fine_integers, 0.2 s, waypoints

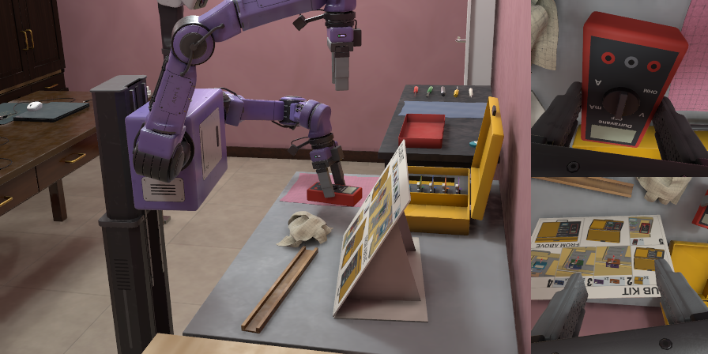R 487 -177 439, 0 0 -100, -18 98 0, 70. L 444 110 81, 25 -8 -97, 29 96 0, 72. Base. Camera 622 -1750 756, -19 93 -32, 98 18 -4
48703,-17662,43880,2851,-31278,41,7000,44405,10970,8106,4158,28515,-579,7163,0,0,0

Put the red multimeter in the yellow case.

46086,-15028,38768,5971,-30836,43,7000,48100,14544,9793,3659,28579,-514,6153,13,0,-1
